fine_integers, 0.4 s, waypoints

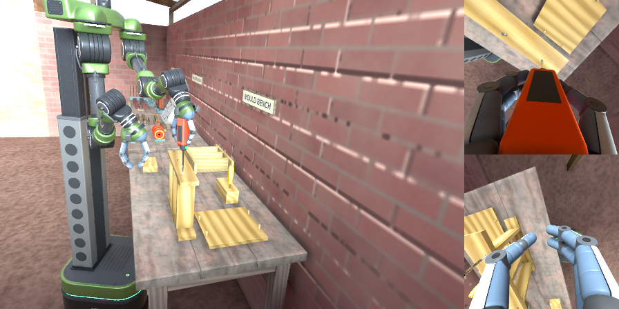R 348 -504 341, 6 -11 -99, -98 -19 -4, 16, tips 0 -17 146, 12 16 147, -12 16 147. L 503 -395 420, 0 1 -100, 79 -61 -1, 35, tips 0 27 145, 12 -25 146, -12 -25 146. Base. Camera 720 -1508 745, -2 95 -31, 100 5 8
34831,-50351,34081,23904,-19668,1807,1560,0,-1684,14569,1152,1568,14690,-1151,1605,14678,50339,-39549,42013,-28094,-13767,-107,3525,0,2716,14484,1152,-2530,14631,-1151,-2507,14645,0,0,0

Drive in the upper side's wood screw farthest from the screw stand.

34826,-50318,34096,23903,-19667,1811,1593,0,-1710,14577,1151,1514,14692,-1152,1638,14689,50270,-39488,41615,-28087,-13769,-107,2076,0,-694,12979,1152,154,13547,-1152,178,13561,8,6,2
